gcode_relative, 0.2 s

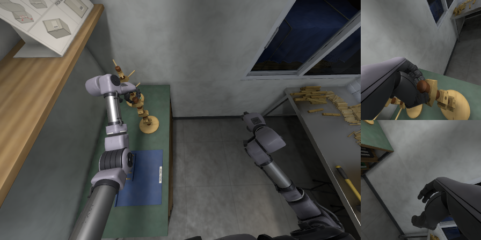R 418 -435 350, 19 -39 -90, 98 6 18, 43, tips 15 18 124, 23 76 125, 5 76 125, -11 40 66, -27 38 59. L 693 162 381, 0 0 -100, -69 72 0, 30, tips 15 -25 124, 23 -70 125, 5 -69 125, -12 -43 56, -28 -40 51. Base. Camera 221 -13 964, 43 -9 -90, -21 -98 0

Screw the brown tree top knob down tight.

T2 G91 G1 X0.2 Y-0.1 Z-0.6 A0.0 B0.1 C23.2 S33.3
T2 M100 (thumb) 0.1 1.2 -0.1
T2 M100 (index) 0.0 -1.2 -0.2
T2 M100 (middle) 0.0 -2.2 -0.3
